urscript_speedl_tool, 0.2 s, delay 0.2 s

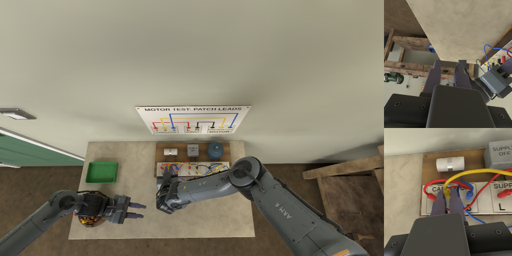R -116 896 127, -9 71 70, 99 0 13, 11. L -214 819 -54, 70 70 -14, 20 -1 98, 26. Base. Head 0 69. Camera 1807, 0 93 36, 100 0 0

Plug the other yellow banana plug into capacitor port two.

speedl(in_tool([-0.016, 0.008, 0.015, 0.00, 0.00, 0.00]), a=5) # right
rq_move(255) # right
speedl(in_tool([0.000, 0.000, 0.000, 0.00, 0.00, 0.00]), a=5) # left
rq_move(185) # left
set_base([0.000, 0.000, 0.00])
set_head([0.00, 0.00])
